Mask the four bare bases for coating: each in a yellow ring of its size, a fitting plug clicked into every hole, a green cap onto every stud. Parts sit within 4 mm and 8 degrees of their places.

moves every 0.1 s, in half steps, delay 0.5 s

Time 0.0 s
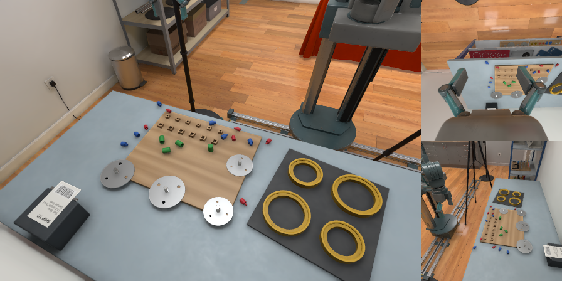C548 R462584469500600500590500457096e485534475

hold
R502504493
R507508481498500501500
R513516461496500501500
R521522444494500502460
R527532423495500504460
R533538407493500504460
R537542393491500505460
R539544386491500505460
R541546384491500505468
R541548386491500505500
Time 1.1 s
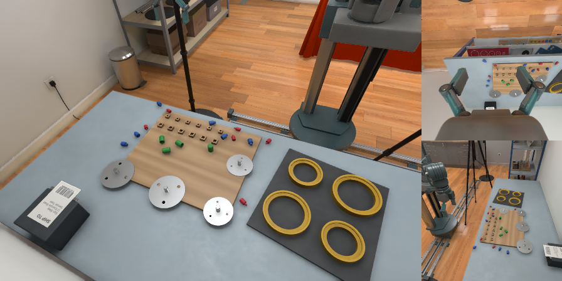C548 R464586463499600498590500457091e487536471

R541546386490500503500
R541546386490500503500
R539546384491500505500
R539548386489500505500
R539546386489500505500
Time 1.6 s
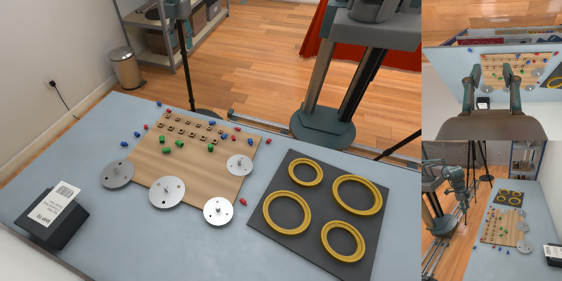C548 R472596440496600492590500457039e497545454

R540544390491500505500
R535540400491500505500
R531534414492500502500
R524528434494500502500
R517520453496500501500
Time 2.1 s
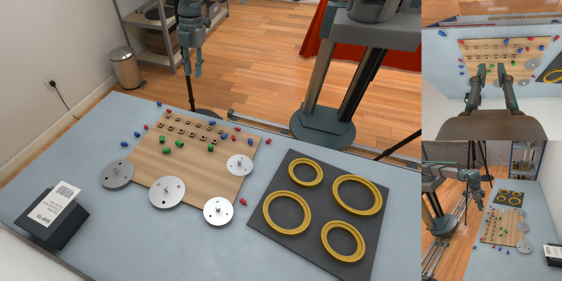C548 R481606414493599486590500457024e507555434

R510510470
R504504486
hold
hold
hold
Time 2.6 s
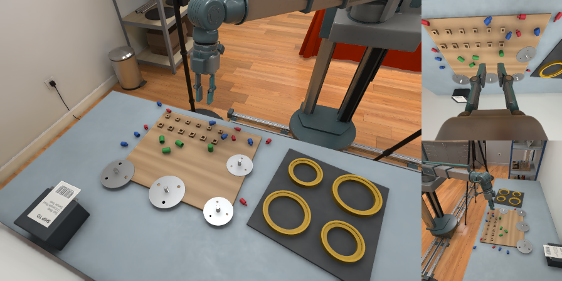C548 R489615393490597480590500456024e515563419

B500499500
B500492500
B500480500
B500466500
B500455500
B499446500
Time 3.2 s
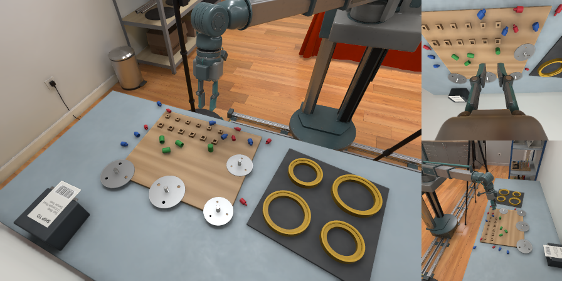C548 R490616389490597479590500457024e516565416

B499441500
B500438500
B500439500
B500443500
B500450499
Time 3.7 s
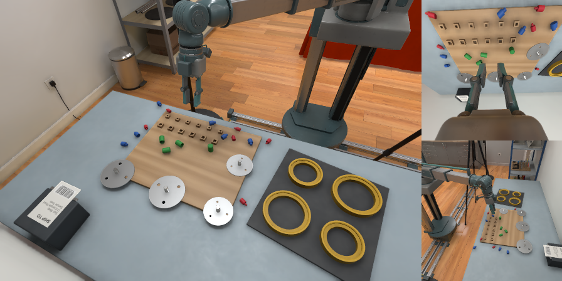C548 R476616396489597479590500457024e504565421

B499459499
B499471500
B500484501
hold
hold
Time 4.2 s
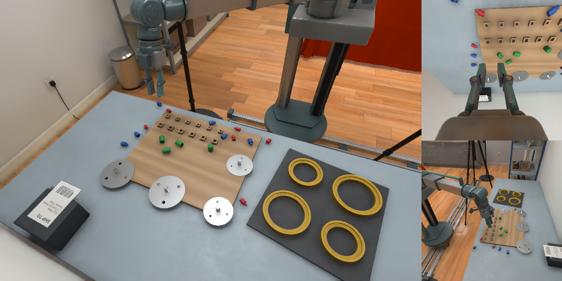C548 R446616410490597479590500457024e474565436

hold
hold
hold
hold
R497504488498500501500
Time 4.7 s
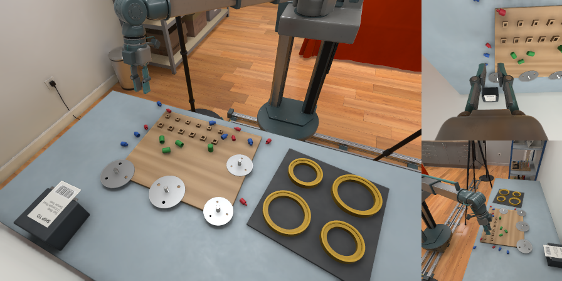C548 R436617415490597479590500457024e462565442

R490510474
R482518453494500502500
R477522436493500504500
R471530415491500505500
R464536398489500505500
R459540389487500506500
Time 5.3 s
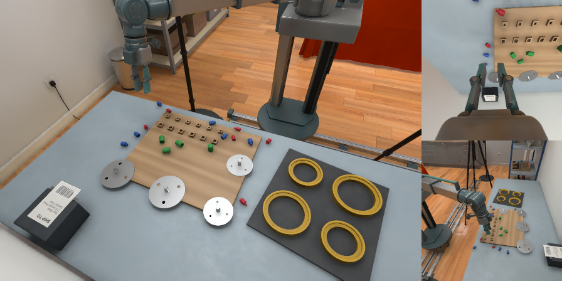C548 R437617415490597478590500457024e462565442

R458540387485500506500
R460542387486500508500
R460542387488500508500
R459542389487500506500
R461544395487500506500
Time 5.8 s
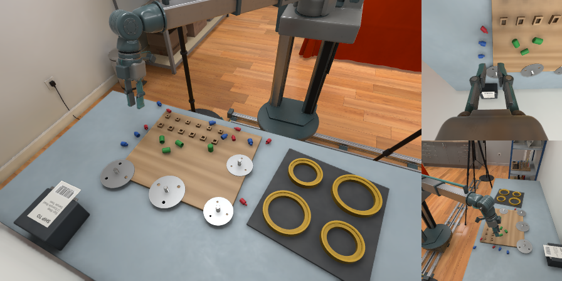C548 R431622399487595473590500457024e458570430

R466542408489500505500
R474540426491500505500
R484536453
R490530474
R497518490498500501500
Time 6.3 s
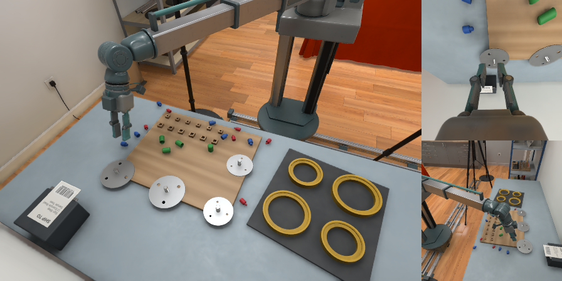C548 R422631374482592464590500457024e451581411

R499508496
hold
hold
hold
R500516500
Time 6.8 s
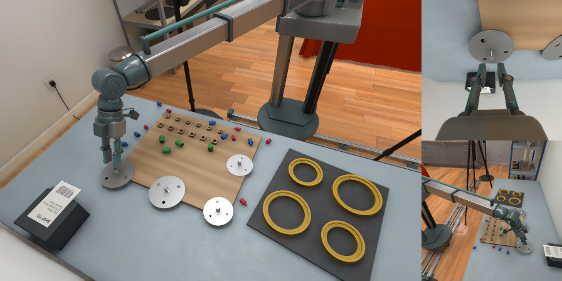C548 R416640359480589459590500457024e446590399

R498532499
R498540499
R498536499
R500524500
R500516500
R500510500
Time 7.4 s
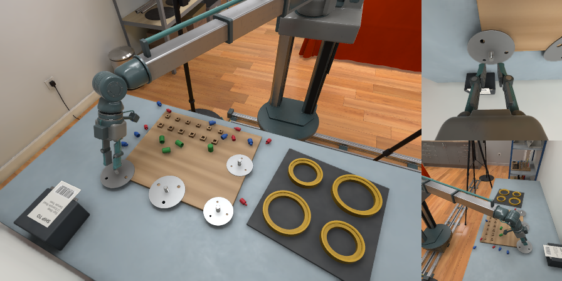C548 R416642358480588458590500457024e446591399

hold
hold
hold
R500500500500500500476
hold
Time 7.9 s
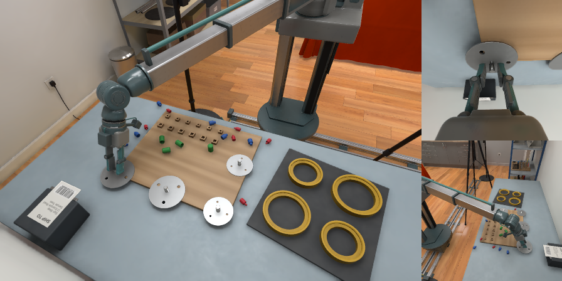C548 R416649358480588458590500457024e446598399

hold
hold
hold
hold
R500494500
R504484501
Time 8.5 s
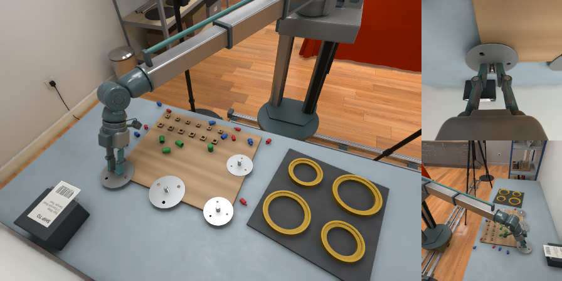C548 R416649358480588458590500457014e446598399

R513466496
R536456489
R565460479
R591468471500502500500
R611480465
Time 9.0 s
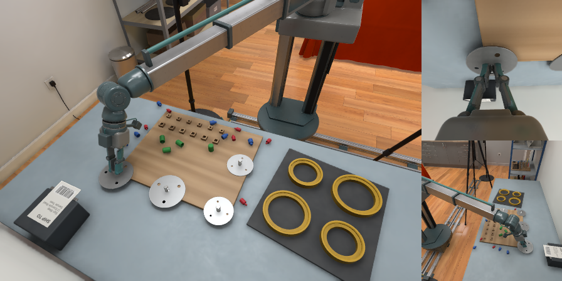C548 R416649358480589458590500457011e446598399

R620488462500502500500
R622492462500502500500
R624494461500502500500
R624494461500502500500
R624496461
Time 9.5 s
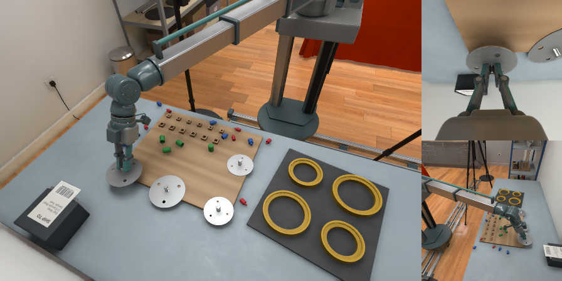C548 R428641354480589458590500456011e455591396

R624496461500502500500
R624496461
R624494461500502500500
R622494460
R624496459498502499500
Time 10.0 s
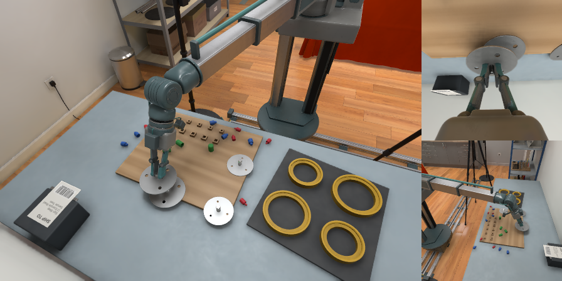C548 R456640346479589459589500455011e481590389

R624496461
R624496461500502500500
R622496462500502500500
R624496461500504500500
R624496461
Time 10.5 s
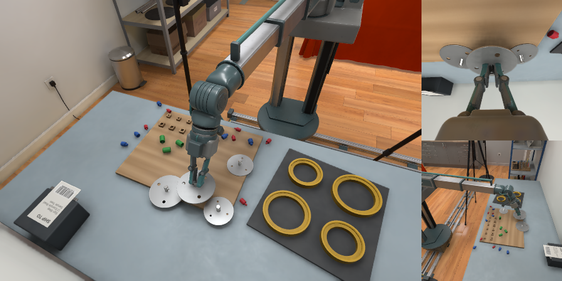C548 R483639337478589459588500453011e507589382

R622498462
R618500463500502500500
R609506466
R593510470
R567518480
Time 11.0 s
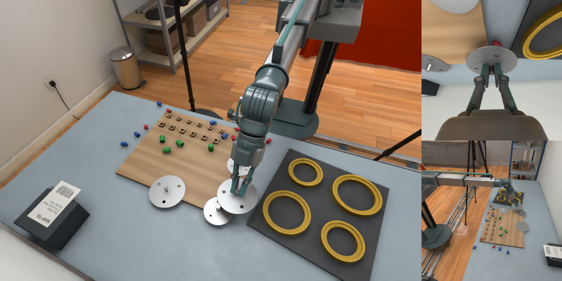C548 R511639328477589459587500451011e532589375

R538524489
R515522495
hold
hold
hold
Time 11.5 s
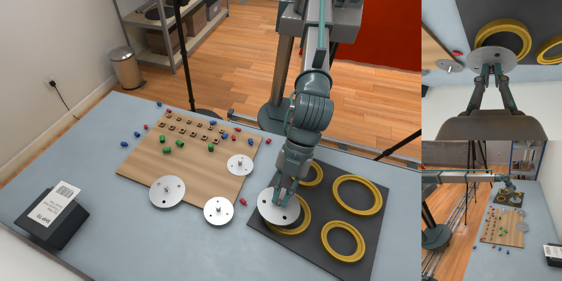C548 R536640320477589460587500450011e555590368

R499500502500494500500
R499500502500486500500
R499500502502474499500
R499498502502464499500
R497498503502452499500
R497498505502444499500
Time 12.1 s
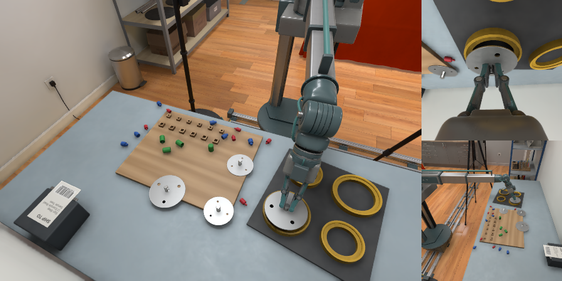C548 R539644319477589460587500450011e559593366

R497500505502440499500
R497500505502440499500
R497500503502446499500
R499498502502454499500
R499498502502466499500
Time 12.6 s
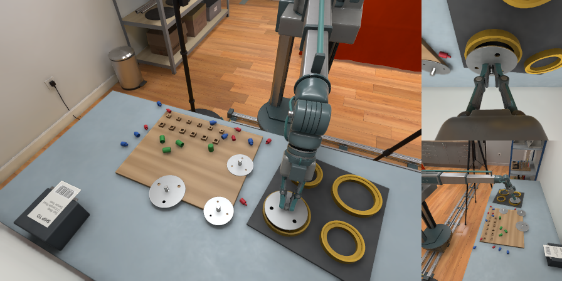C548 R538644320486589457595500470011e554593368

R498498501500478500500
R498498501500488500500
hold
hold
hold
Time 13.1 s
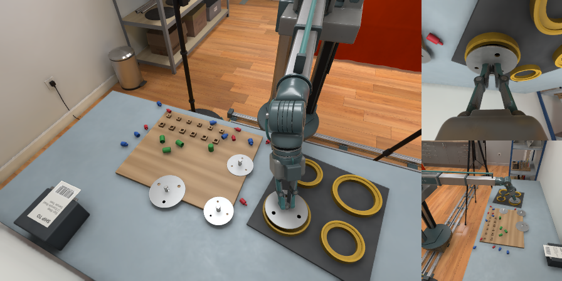C548 R538644321506590457599500513011e544593369

R503506497
R507512496
R505516496
R503514497
R500510500
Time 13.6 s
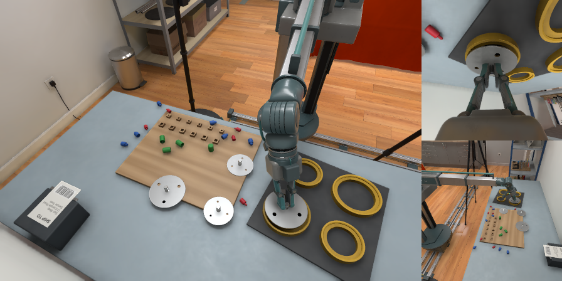C548 R538644321510590458597500523011e541593368

R500508500
hold
hold
R500502500502500499513
hold
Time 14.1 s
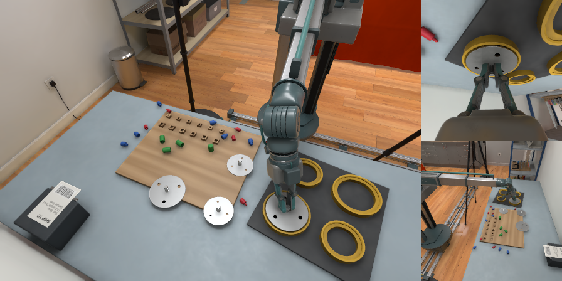C548 R538647320510590458597500523011e542595367

hold
hold
hold
hold
R500486500
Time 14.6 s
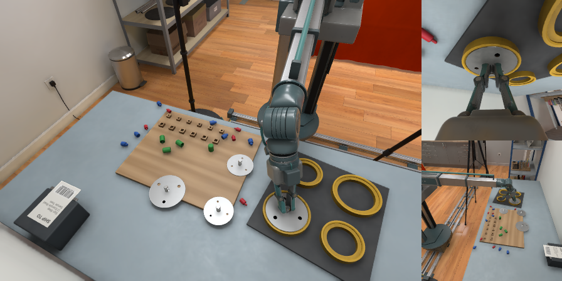C548 R538648320510590458597500523015e542596367

R499472502
R490458515504506501500
R479456533509516503500
R460464562520530503500
R444476585528544502500
R432486601534552501500
R427494607537554499500
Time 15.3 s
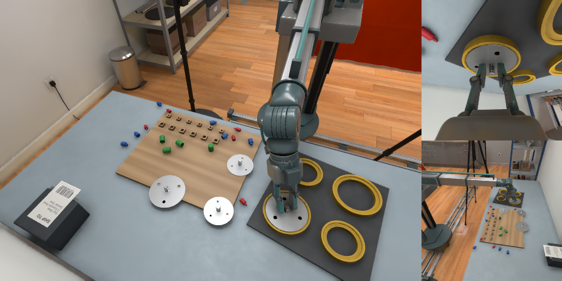C548 R538646320510590458597500523024e542594367

R425498606536554496500
R429502600534550494500
R437508590529544493500
R450512571525536493500
R466518548517524493500
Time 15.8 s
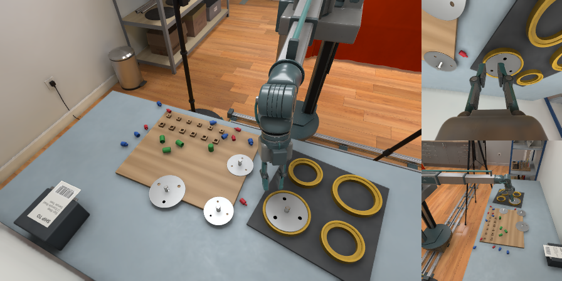C548 R529639334500596472600499499024e539585373

R481522527509514495500
R493518512504506499500
hold
hold
hold
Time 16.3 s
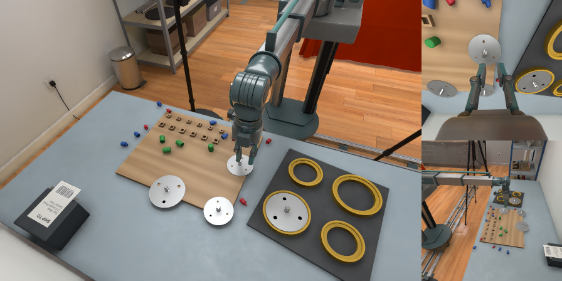C548 R514639355498600496593500463024e527584380

R501502498
hold
R503506497
R503510497
R504518499
R502526499
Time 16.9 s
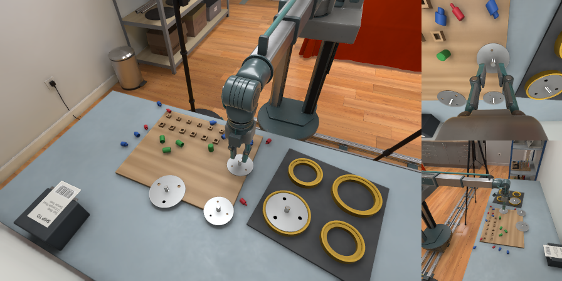C548 R512643359500600500590500457024e524586381

R500530500
R500530500
R500524500
R500518500
hold
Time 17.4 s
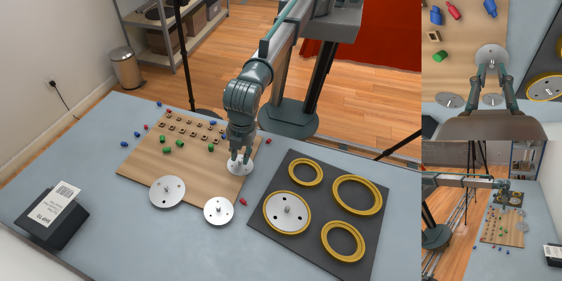C548 R512645358500600500590500457024e524588380

hold
hold
R500500500500500500476
hold
hold
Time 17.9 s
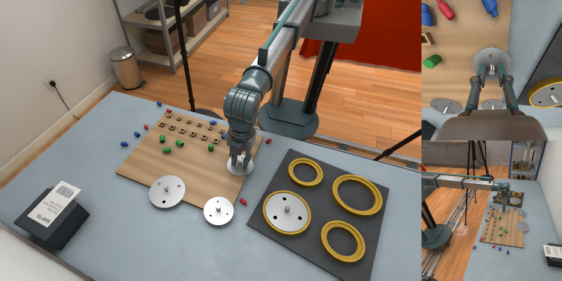C548 R512650358500600500590500457024e524593380

hold
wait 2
R500498500
R500486500
R504474499
R526464495500496500500
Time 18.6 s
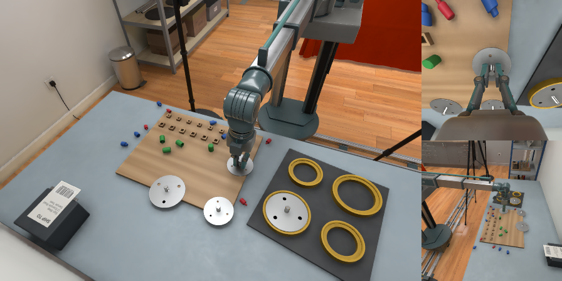C548 R512651358500600500590500457011e524594380

R553464489500490500500
R586470481500484500500
R606476477500480500500
R619482473500478500500
R623486472500478500500
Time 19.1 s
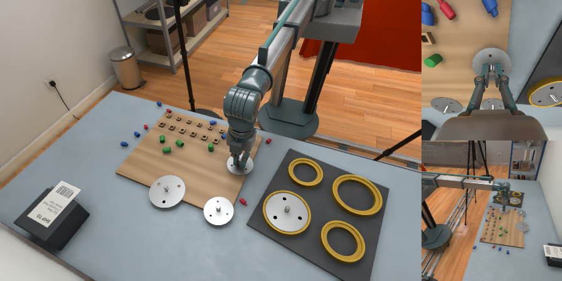C548 R512649358500600500590500457011e524592380

R623490472499476498500
R617494474499478498500
R602500478499480498500
R584508481500484500500
R553518489
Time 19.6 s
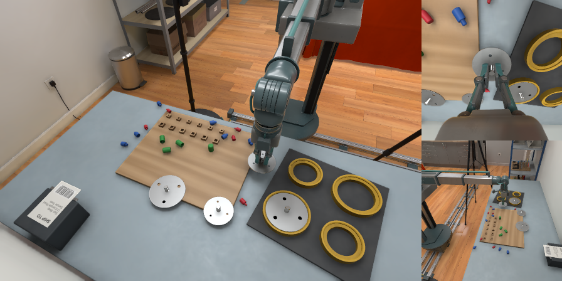C548 R531643354500600500595500468011e541586377

R527524494
R508518498
hold
hold
hold
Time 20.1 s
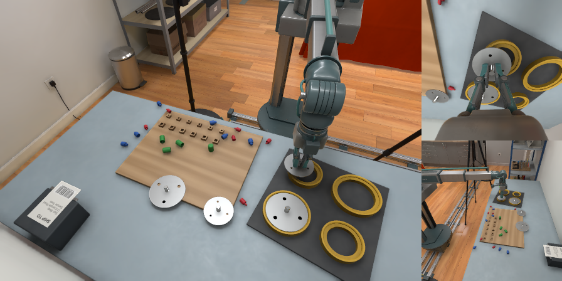C548 R555642349500600500599500483011e563586373

R501506498
R503512497
R503516497
R501514498
R500512500
R500508500
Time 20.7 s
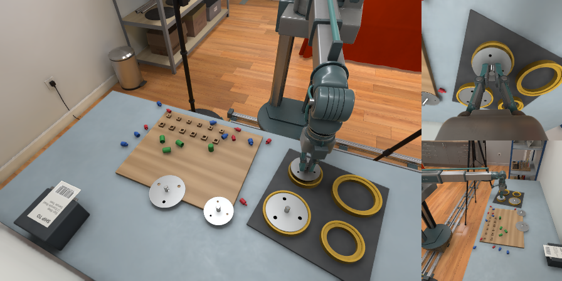C548 R559645348500600500599500485011e566589372

hold
R500502500
hold
hold
R500502500500498500513
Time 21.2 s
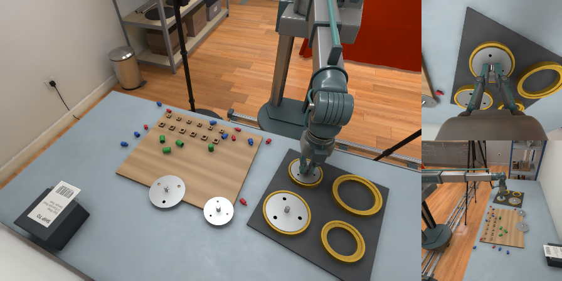C548 R559648347500600500599500485011e566591371

hold
hold
hold
hold
hold
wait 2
